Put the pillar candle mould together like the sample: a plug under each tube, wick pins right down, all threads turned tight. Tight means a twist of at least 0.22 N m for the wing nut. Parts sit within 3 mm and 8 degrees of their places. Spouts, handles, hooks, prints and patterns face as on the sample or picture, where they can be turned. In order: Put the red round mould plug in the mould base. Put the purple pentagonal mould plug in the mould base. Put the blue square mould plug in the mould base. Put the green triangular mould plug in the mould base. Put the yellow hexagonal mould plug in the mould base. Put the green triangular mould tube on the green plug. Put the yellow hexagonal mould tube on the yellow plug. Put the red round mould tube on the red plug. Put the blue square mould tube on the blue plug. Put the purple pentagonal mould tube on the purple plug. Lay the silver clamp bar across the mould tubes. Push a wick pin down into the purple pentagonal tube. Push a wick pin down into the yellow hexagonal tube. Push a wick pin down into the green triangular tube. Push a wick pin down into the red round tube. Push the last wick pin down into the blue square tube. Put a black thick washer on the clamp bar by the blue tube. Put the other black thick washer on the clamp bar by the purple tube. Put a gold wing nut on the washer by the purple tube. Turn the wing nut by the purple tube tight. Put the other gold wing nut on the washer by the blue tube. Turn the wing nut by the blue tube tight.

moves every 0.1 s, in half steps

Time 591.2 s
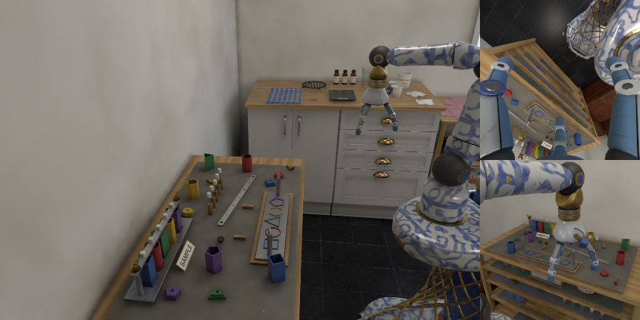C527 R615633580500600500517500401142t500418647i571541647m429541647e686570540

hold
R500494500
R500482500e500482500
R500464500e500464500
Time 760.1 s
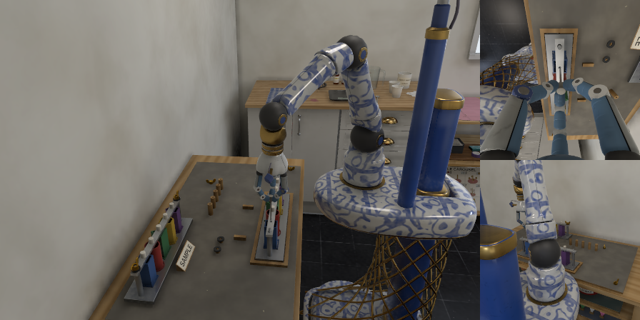C527 R516648488499600504423497564010t500489646i512507646m488507647e576555533

R501514502
R500510500500500500500
hold
hold
hold
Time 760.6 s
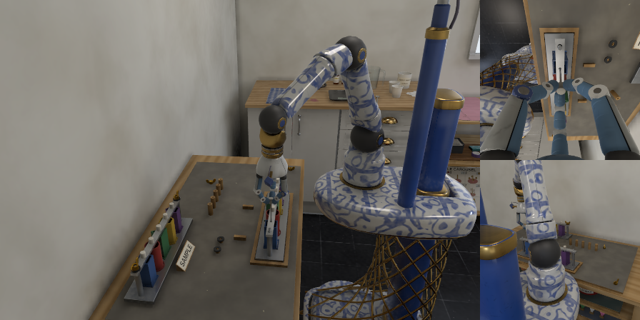C527 R516650488500600505423497564010t500489646i512507646m488507647e575556532

R500518500
R500538500i489493494m514494492
R500552500
R500554500
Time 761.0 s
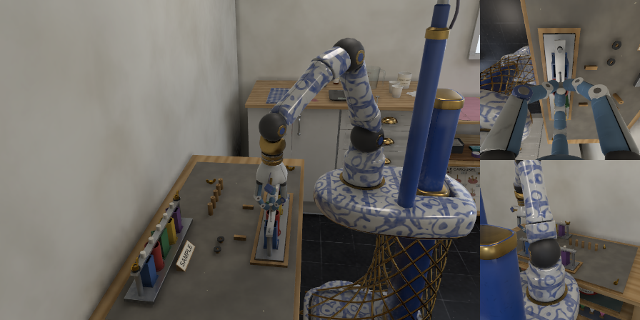C527 R516657488500600505423497564009t500489646i512507646m488507647e573557531

R500546500
R500536500i488494494
R500526500
R500518500
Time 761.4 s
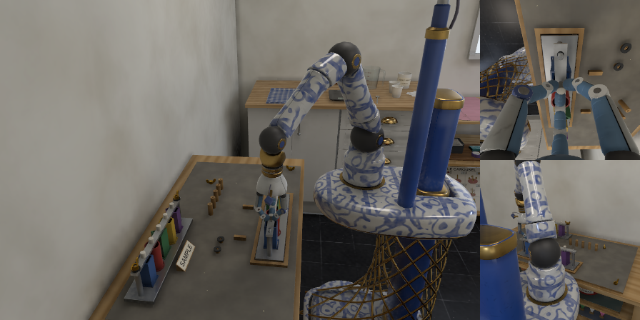C527 R516665488500600505423497564010t500489646i512507646m489507647e570559528

R501516502
R501514502t500506497i491496495m510495495
R500508500t500502499i497498498m503498498
R500506500t500499500i501500500m499500500
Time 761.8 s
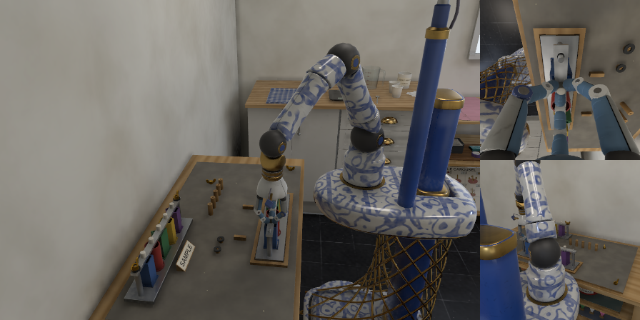C527 R516668488500600505423497564010t500489646i512507646m488507647e569560528

Rt500499500i501501500m499501500
Rt500498500i502501500m499501500
Rt500498500i502502501m498502500
Rt500493500i505503501m495503500
Ri506504501m494504500
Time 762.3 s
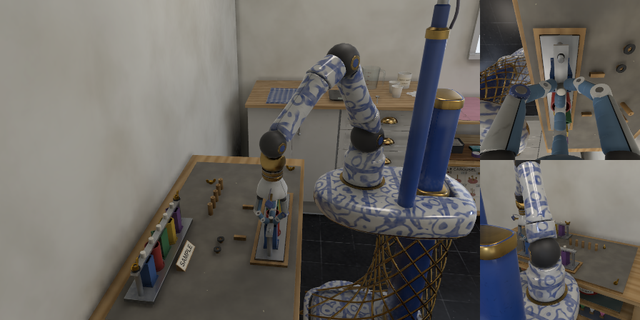C527 R516668488500600505423497564015t500485646i514507645m486508646e569560527

Ri508505502m494503501
Ri508505502
Ri507505502m497502501
Ri502502501
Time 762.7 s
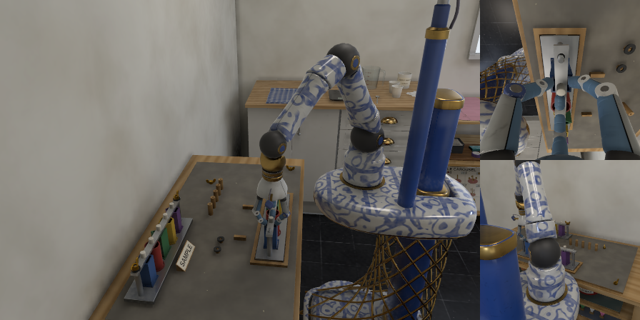C527 R516668488500600505423497564026t500480646i520511646m482510646e569560527

Ri497498500
Ri496497500m497502502
hold
R498496501m498502502
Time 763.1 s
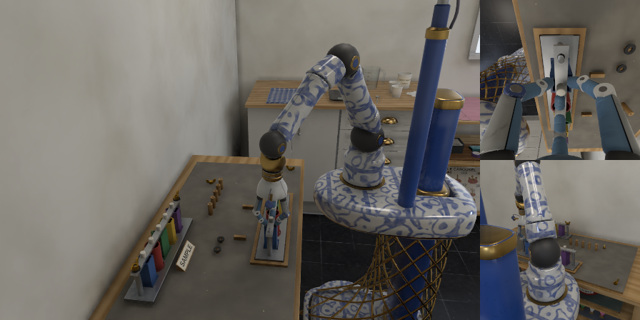C527 R516668488500600505423497564025t500480646i518510647m482510646e569560527

R496476500500498500500
R487460501500494500500t500496500i502502500m496503501
R454472499499484498500t500494500i505503500m496502500
R420500497497472499500m498501499
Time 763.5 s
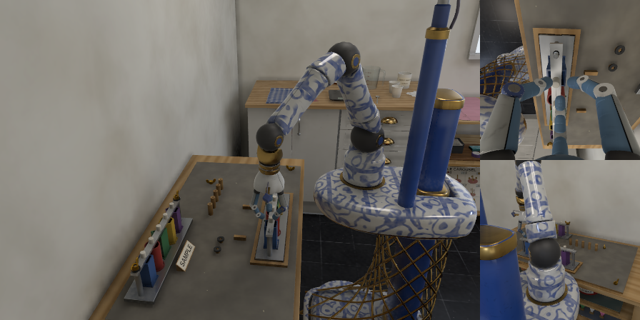C527 R514663488500600505421497561029t500478646i519511647m479513648e568560528

R398524496497466499500t500497500
R395534496497464499500
R395536496497464499500
R397540495497464499500
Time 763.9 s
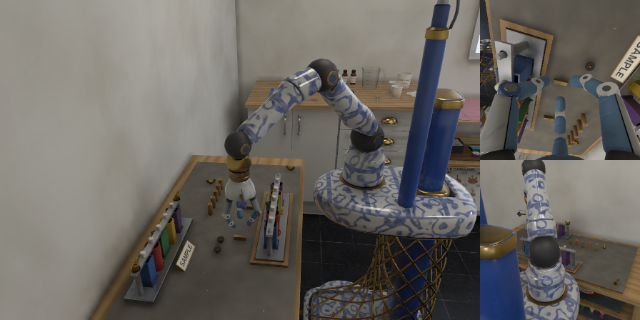C527 R490669487501600502407500537036t500474647i523513647m478513647e552572525

R405546496497466499500
R418554498496470500500
R448552497497482502500
R477544498499492503500
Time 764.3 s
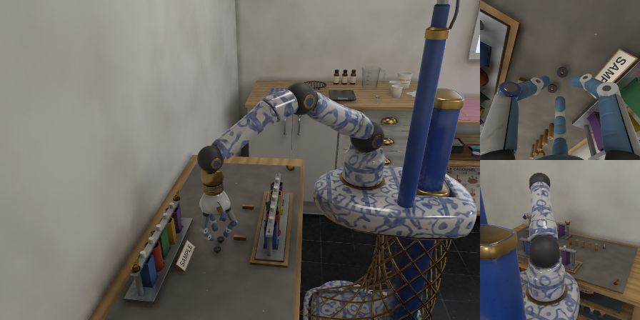C527 R474678486502600501402502518036t500474647i523513647m478513647e539587524

R494526499
hold
R501502502498500501500
hold
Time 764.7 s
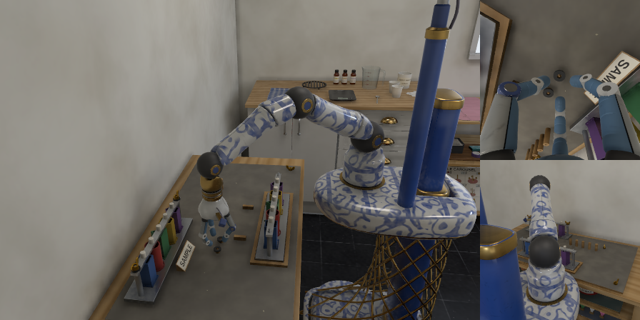C527 R473683486501600501401501516036t500474647i523513647m478513647e538589524

hold
R501512497
R502528496
R502536499
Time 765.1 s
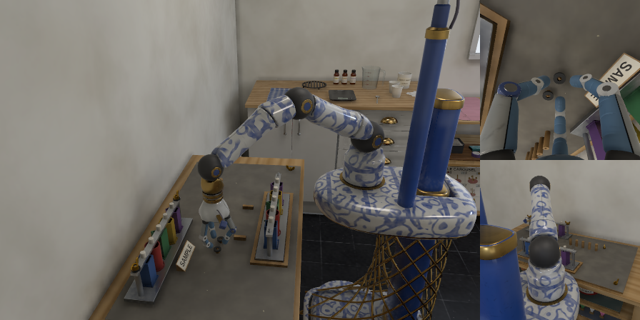C527 R473684486501600500401501516036t500474647i523513647m478513647e537590523

R500536500
R500530500
R502522499
R500510500
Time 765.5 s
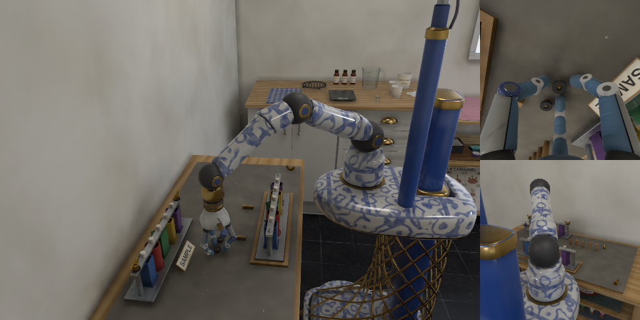C527 R473692486501600500401501516036t500474647i523513647m478513647e536593522

hold
R500500500
Rt500503500i497498500m502498500
Rt500505500i495497500m504497500
Rm504497500
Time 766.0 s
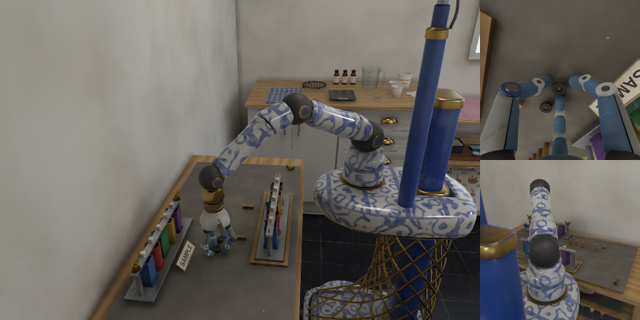C527 R473692486501600500401500516031t500477647i520512647m479512647e536593522

Rt500505500i495497500m505497500
Rt500505500i495497500m505498500
Rt500505500i495497500m505498500
Rt500505500i495497500m505497500
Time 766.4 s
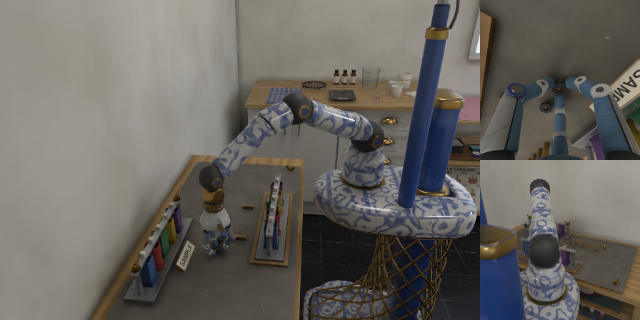C527 R473692486501600500401501516021t500482647i516509647m484510647e536593522

Rt500502499i496498498m504497498
Rt500505497i492495495m508495495
Rt500509495i488493492m511493493
R501496502
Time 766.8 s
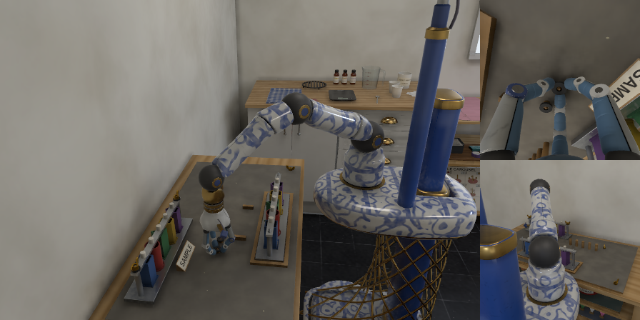C527 R473692486501600500401501516018t500482647i514508646m486508646e536593522

R501478502i490494495
R502454499i491494495m509494495
R506428498
R517412496499498498500
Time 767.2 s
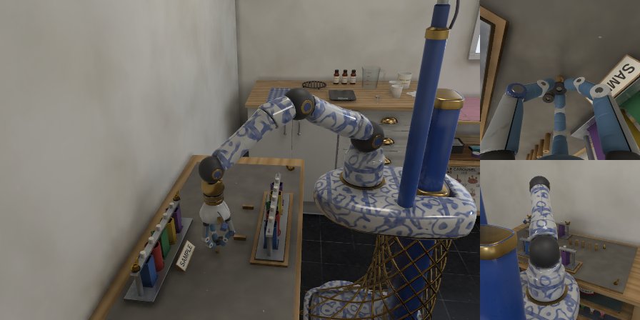C527 R474683485500600500401500516018t500482646i514508646m486508646e538588523

R535410492499494498500
R554418487500490500500
R575436483502486499500
R587454480502484499500
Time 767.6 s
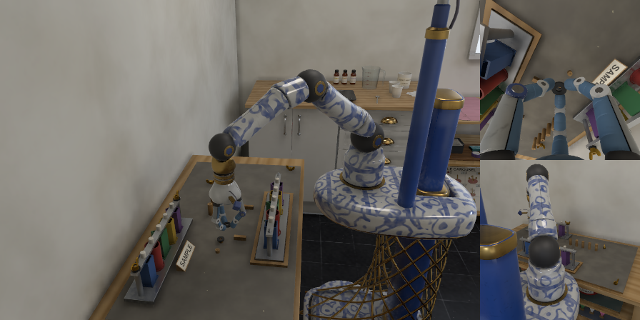C527 R484667483500600500400500510018t500482646i514508646m486508646e548575526

R595472477502482499500
R598482475499480498500
R595488477499482498500i491493495m509493495
R589492479501484497500
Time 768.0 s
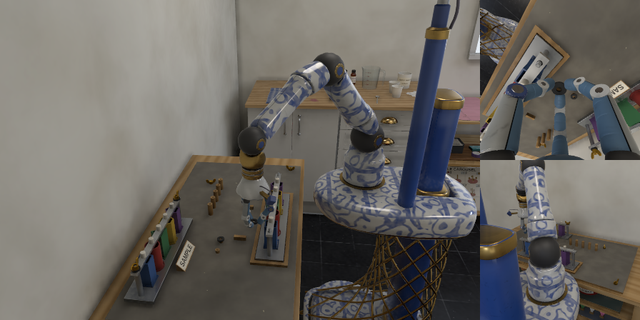C527 R504662478500600500400500496018t500482646i514508646m485508646e560565527

R562506486501488497500
R532520491
R510518496500498500500
hold
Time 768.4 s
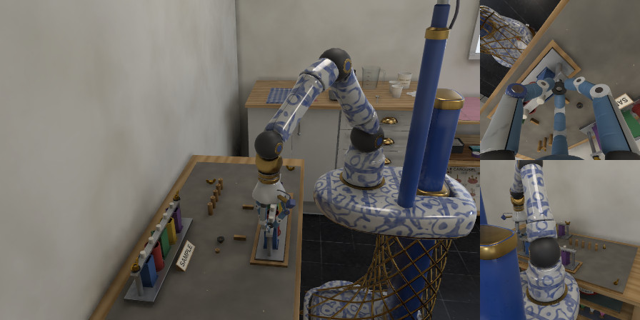C527 R513665476501600500400501491018t500482646i514508646m485508646e563563527

hold
hold
R499504503500500496500i492493496
R499510503500500493500
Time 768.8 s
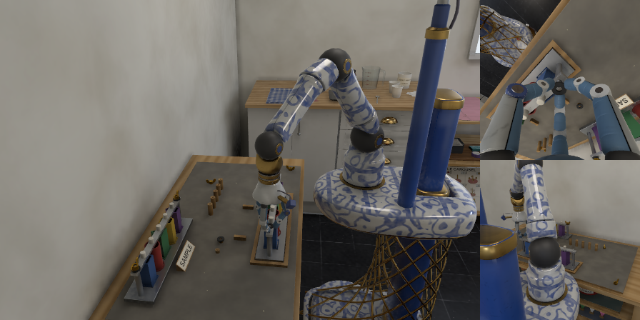C527 R513665476501600500400501491018t500482646i514508646m485508646e563563527

R499514503501500494500
R500514500
R500508500
hold
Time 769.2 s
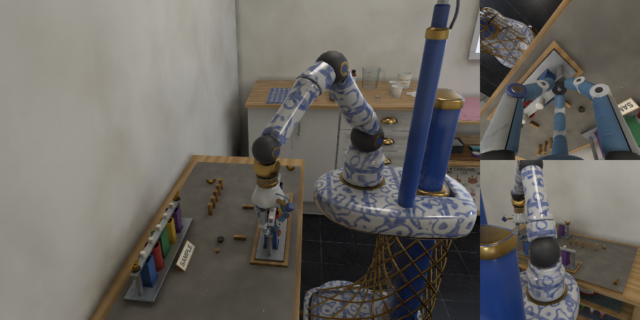C527 R513667476504600500401504491018t500482646i514508647m486508646e561564526

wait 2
Rt500505498i495496498m504496498
Rt500499500i499500500m501500500
Ri501500500m499501500
Rt500499500i502501500m499501500
